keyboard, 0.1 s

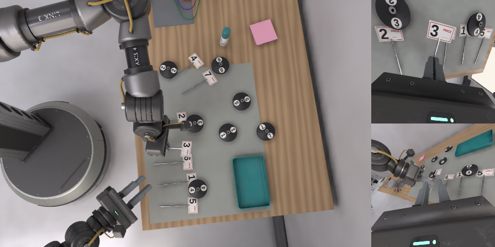R -116 903 -29, 70 30 65, 53 39 -75, 22. L -63 990 83, 16 96 -25, -12 -23 -97, 3. Camera 1037, 0 99 15, 100 0 0

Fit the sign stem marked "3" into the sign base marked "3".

L> a1 r2 s3 k3 e2 l2 x2
